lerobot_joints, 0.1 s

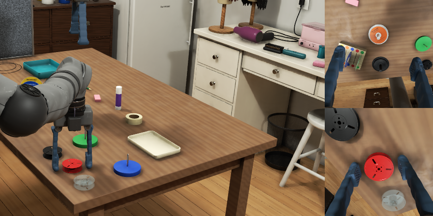R joints 64 21 -85 92 99 -104 13, 495 -44 17, -1 -1 -100, 100 0 -1, 72. L joints 89 52 -78 91 135 -127 88, 564 327 276, 0 0 -100, 6 -100 0, 124. Camera 333 -1256 680, 30 88 -37, 95 -29 7
{"right_j1.pos": 63.8, "right_j2.pos": 21.2, "right_j3.pos": -85.1, "right_j4.pos": 91.6, "right_j5.pos": 98.6, "right_j6.pos": -104.5, "right_j7.pos": 13.0, "right_grip.pos": 58, "left_j1.pos": 89.3, "left_j2.pos": 51.6, "left_j3.pos": -78.0, "left_j4.pos": 90.9, "left_j5.pos": 134.6, "left_j6.pos": -126.7, "left_j7.pos": 87.7, "left_grip.pos": 100}

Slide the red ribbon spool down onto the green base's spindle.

{"right_j1.pos": 63.8, "right_j2.pos": 21.1, "right_j3.pos": -85.1, "right_j4.pos": 91.6, "right_j5.pos": 98.6, "right_j6.pos": -104.5, "right_j7.pos": 13.0, "right_grip.pos": 39, "left_j1.pos": 89.3, "left_j2.pos": 51.6, "left_j3.pos": -78.0, "left_j4.pos": 90.9, "left_j5.pos": 134.6, "left_j6.pos": -126.7, "left_j7.pos": 87.7, "left_grip.pos": 100}
